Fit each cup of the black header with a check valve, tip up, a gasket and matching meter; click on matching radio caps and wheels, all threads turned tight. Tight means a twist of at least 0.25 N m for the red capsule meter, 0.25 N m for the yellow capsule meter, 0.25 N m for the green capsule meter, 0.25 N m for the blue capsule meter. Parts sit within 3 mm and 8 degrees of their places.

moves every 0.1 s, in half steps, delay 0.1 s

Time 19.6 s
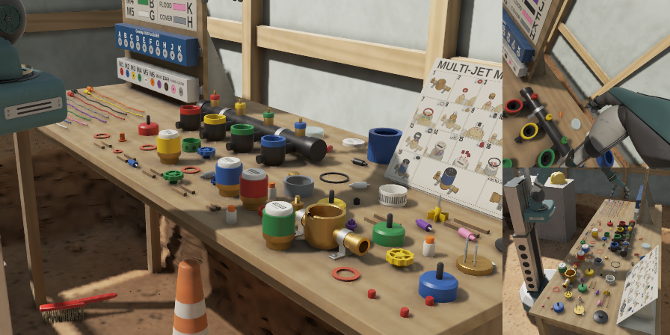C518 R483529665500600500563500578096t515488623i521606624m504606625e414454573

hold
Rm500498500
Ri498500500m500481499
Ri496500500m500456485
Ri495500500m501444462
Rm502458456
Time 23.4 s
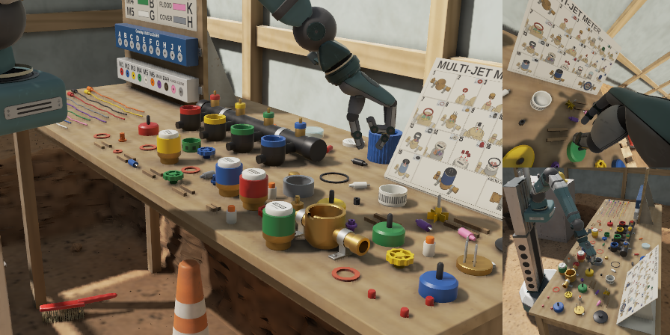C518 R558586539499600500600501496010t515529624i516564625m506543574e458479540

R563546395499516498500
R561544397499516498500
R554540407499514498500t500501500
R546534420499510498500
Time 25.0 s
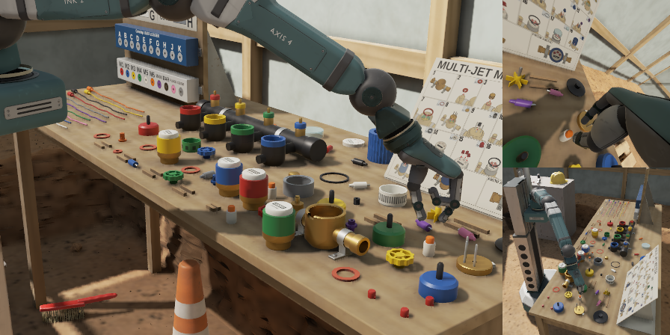C518 R579608507500600500598500480009t515530624i515564625m506543574e471516525

R500542500
R500528500
R500518500
hold
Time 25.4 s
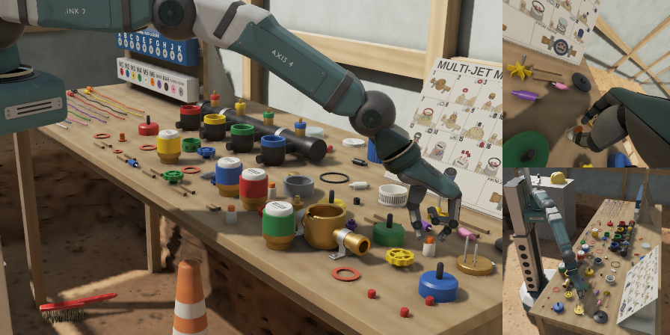C518 R579616507500600500598500480009t515530624i515564625m506543574e472524525

R500502500
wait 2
Rt500505500i500496500
hold
Rt500505500i500496500
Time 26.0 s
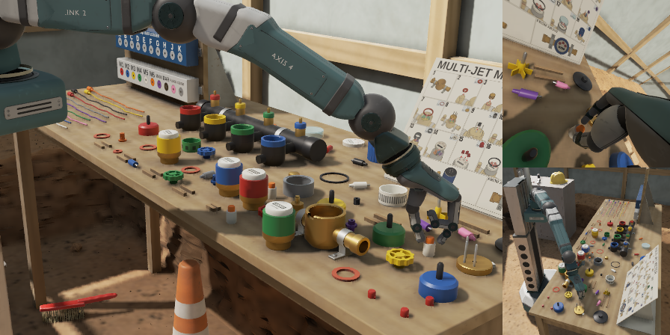C518 R579616507500600500598500480009t515530624i515564625m506543574e472525525

Rt500504500i500496500
Rt500502499i500497499
Rt501507498i501493498m500500498
Rt501512496i502488496m500500497
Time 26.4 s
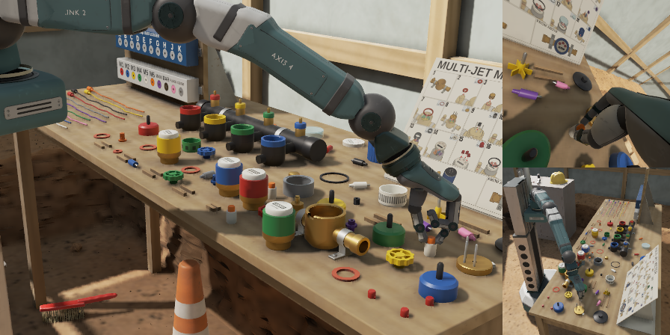C518 R579616507500600500598500480003t515534625i516560626m506543574e472525525

Rt501513496i502488496m500500497
R500492500t501513496i502488496m500500497
R500480500t502513496m500500497
R500460500i502488496m500500497
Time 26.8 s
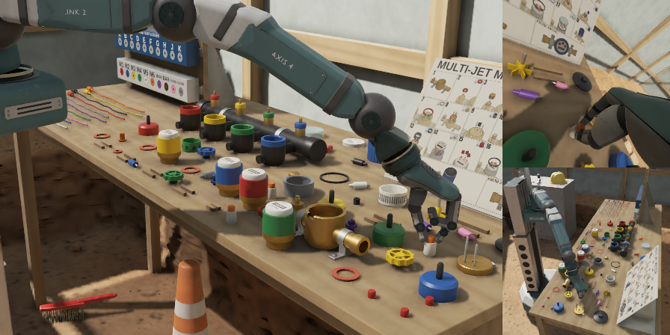C518 R579615507500600500598500480001t514535624i516559625m506544571e472525525

R498438501m500500497
R497414507500498500500
R492392516m500500497
R479394540500494500500
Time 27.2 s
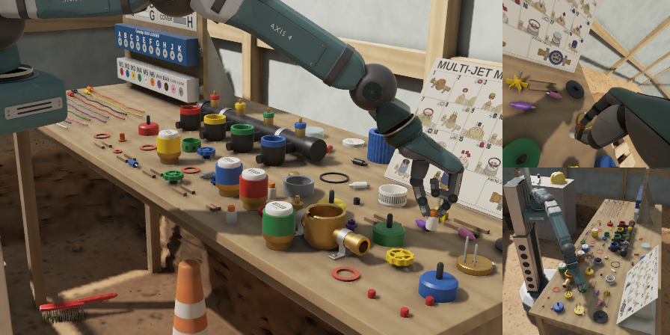C518 R579601508500600500598500481001t514535624i516559625m507544568e471515525

R464414570500490500500m500500497
R452448594501486502500
R446478606501484502500
R443498613501484502500t503513496m500501498
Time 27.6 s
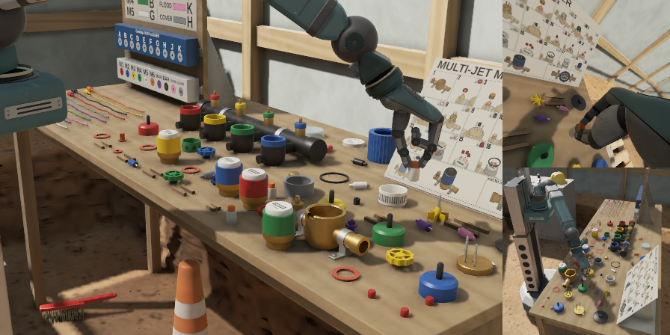C518 R571586523501600500599499488001t514535624i516559625m507544564e465494531

R442504618501482502500
R442504618501482502500
R442506618500480500500
R441506617500480500500
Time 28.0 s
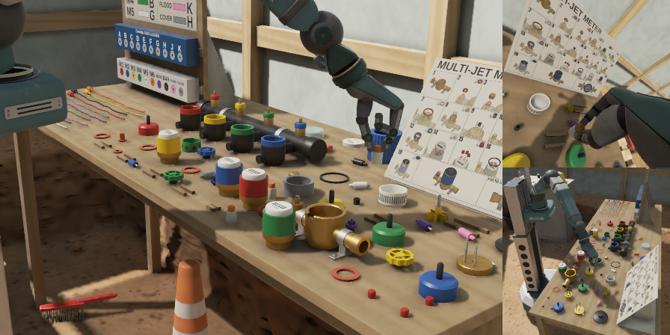C518 R559587546500600500600500501001t515535624i516559625m507545563e460482540

R442506618501480502500
R442504618501480502500
R442504618501478502500
R442504618501478502500
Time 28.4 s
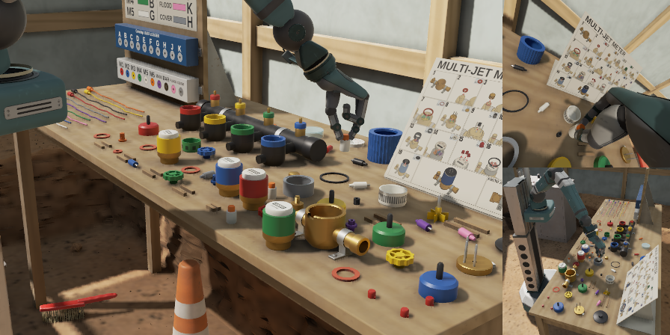C518 R547588569501600500599499515001t515535624i516559625m507545563e455477550

R442504618500478500500
R442506618500476500500
R441506619500476500500
R440504618501478502500
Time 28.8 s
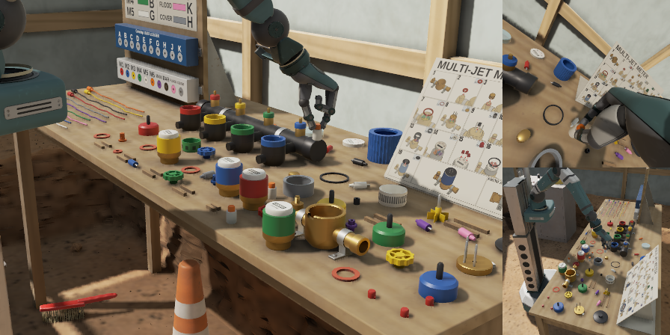C518 R536589593501600500595500532001t515535624i516559625m507545563e451474560

R441504619501478502500
R441506617500476500500
R440510618500476500500
R446518606500480500500
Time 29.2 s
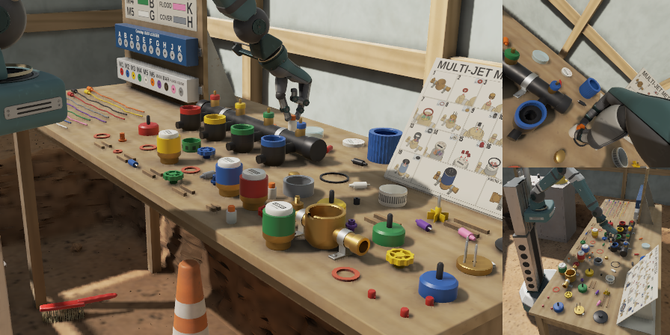C518 R524590616500600500588500547001t515535624i516559625m507545563e446473570

R456528589501484502500
R469534562500488500500
R481532536
R491524514500498500500
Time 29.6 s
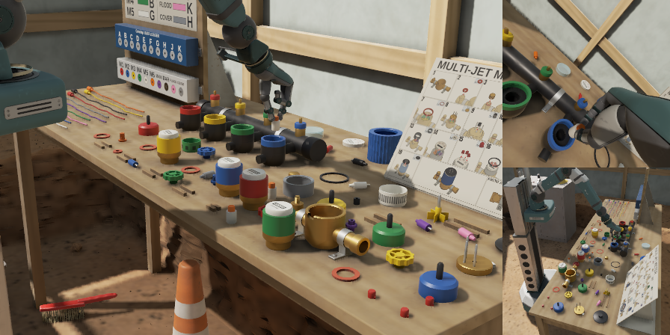C518 R516596632500600499583500556001t515535624i516559625m507545563e445477579

hold
hold
R500500500
hold
R500508500
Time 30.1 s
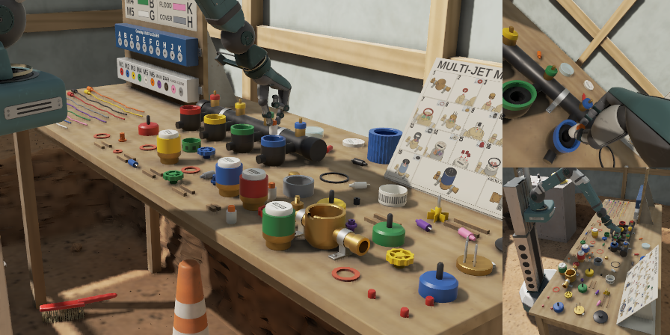C518 R515598633500600500582500557001t515535624i516559625m507545563e445479580

R498522501
R497538500502500499500
R497548500
R499544498
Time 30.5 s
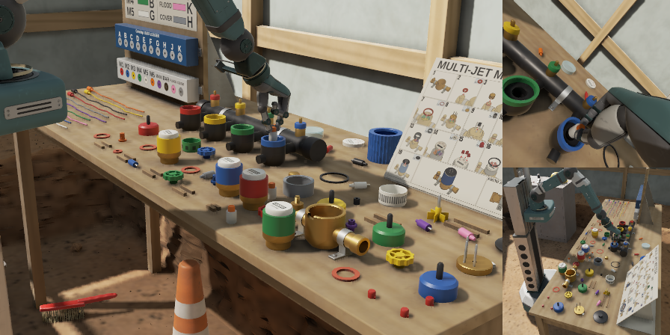C518 R515603633500600500582500557001t515535624i516559625m507545563e447482581

R500532500
R500516500
hold
R500502500
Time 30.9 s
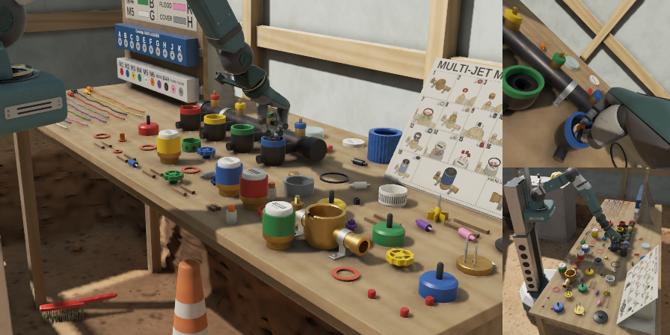C518 R515609633500600500583499557001t515535624i516559625m507545563e449486583

hold
hold
R500500500t502507498i501494498
R500496500t499500500i500499500
R500486500t500498500i500502500
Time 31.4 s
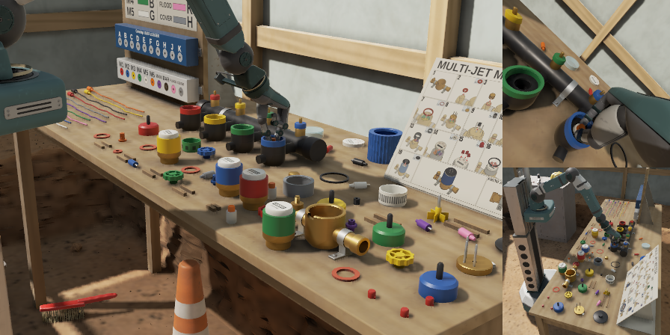C518 R515609633500600500583499557002t515535624i516559625m507545563e449486583

R500474500t500496500i500504500
R500456500
R500446500
R500460500t500498500m500499505
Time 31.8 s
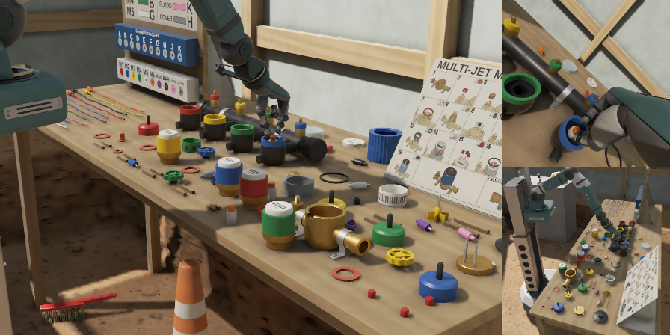C518 R515604633500600500582499557007t515532624i516563625m507545563e448483582

Ri499500500m500499504
Rm500499508
Rm500500505
Ri500501500m500500502
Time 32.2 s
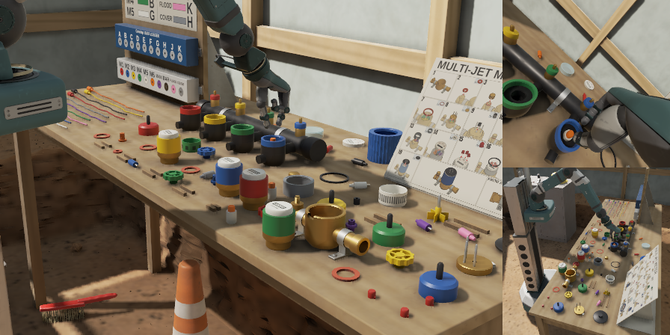C518 R515599633500600500582499557008t515530624i515564625m507543569e446480581

Rt500495501i499506501m500499501
Rt500483502i499520502
Rt500469501i499533500m499499503
Rt500464498i500534497
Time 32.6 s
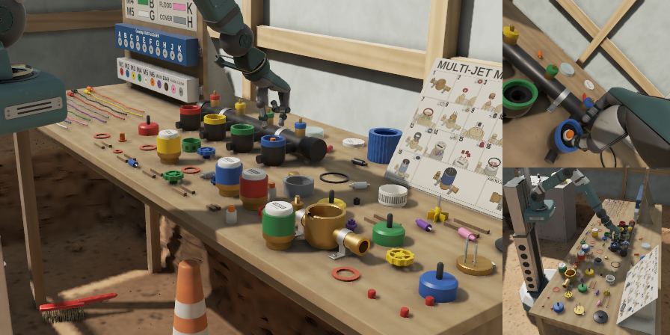C518 R515599633500600500582499557017t514525625i514571627m507543571e446480581

Rt501473496i502523496m500501503
Rt501485497m500501502
Ri501503499
Ri500501500
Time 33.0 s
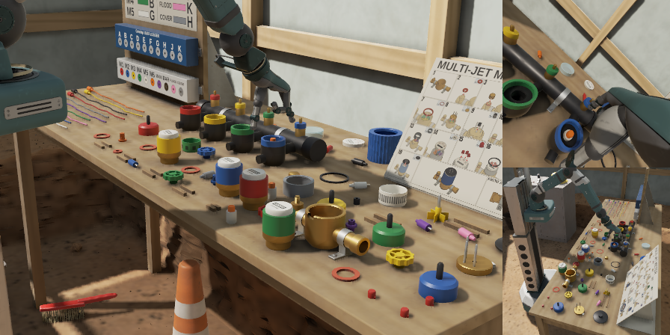C518 R515599633500600500582499557069t515490623i515605624m506543574e446480581

hold
Rt500501501i500498501
R502500486498502501500t500512502i500488502
R505500466498506501500
R511500437498510501500t500514501i500487499
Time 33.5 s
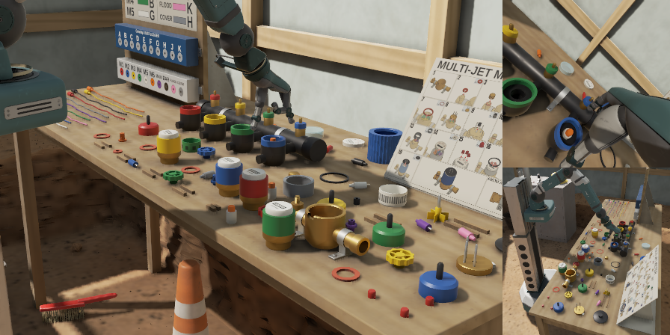C518 R515599631500600500583500556063t515492624i516598626m506543574e446479580

R517500414500516500500i500489492
R519500393500520500500i500488486
R522500380500522500500t500501497i500490484
R523502372500522500500t500505493i500497492
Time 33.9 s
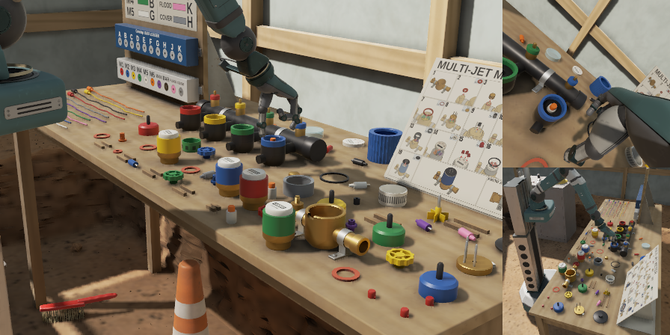C518 R518599613500600500589500546043t515504625i516581615m506543574e447476573

R525502371500524500500t500510485i500498495
R524502369498526501500t501510490i500499500
R524502369498526501500t500505501i501495497m500500498
R524500369500526500500t500500499i500500499m500501500
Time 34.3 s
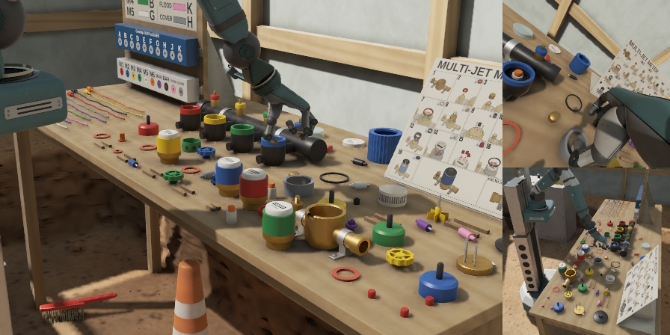C518 R523599587500600500596500529031t516514613i516578609m506543574e450474562

R524500369499526498500t499500496i500501500
R524502369499526498500t499503494i500499499m500500499
R524502369498526501500t500501494i500501500m500499500
R524502369498526501500t499499500i500499499
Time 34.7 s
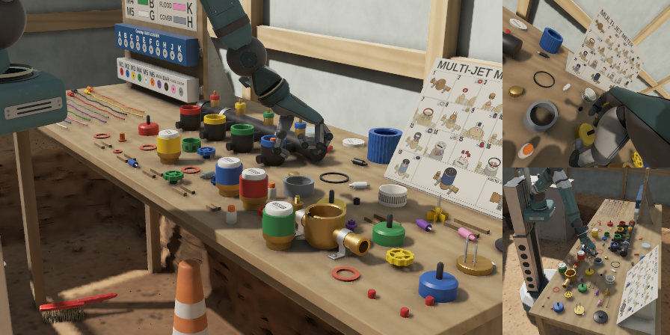C518 R528600561500600500599500511029t515516611i516577607m506544573e452473550

R523500368499524498500t501499497i500502501m500500501
R523502368499524498500t500500498i500501500
R523500368500524500500
R523502368500524500500
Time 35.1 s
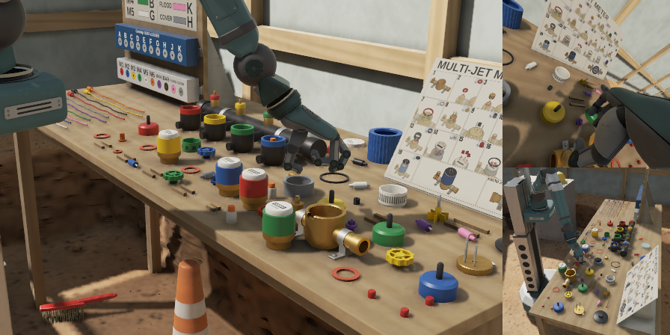C518 R532600535500600500600500493030t516516608i516578607m506543574e454474538

R523500368500524500500
R521500369500522500500
R519500370499522498500
R519502380499520498500
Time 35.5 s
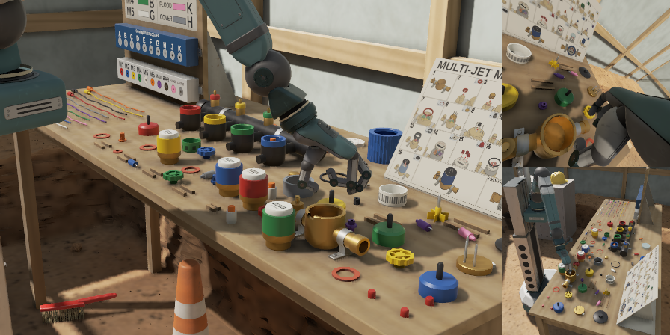C518 R537600509500600500597501476030t516516607i516578607m506544574e455478527

R516502399500516500500
R512500425500512500500
R507500448
R502498469499504498500
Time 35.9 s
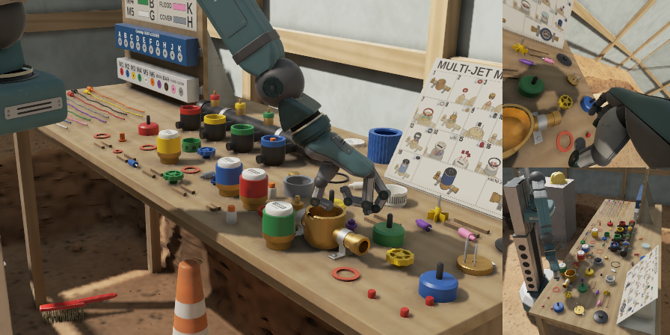C518 R540600491500600500594501466030t516516607i516578607m506544574e456483518

R501500487
R499500496
hold
hold
R500516500
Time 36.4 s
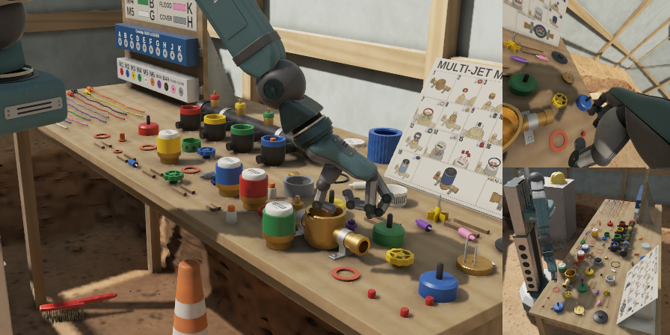C518 R541600488500600500594500465030t516516607i516578607m506544574e456483516

R500540500
R500570500
R500590500
R497594500
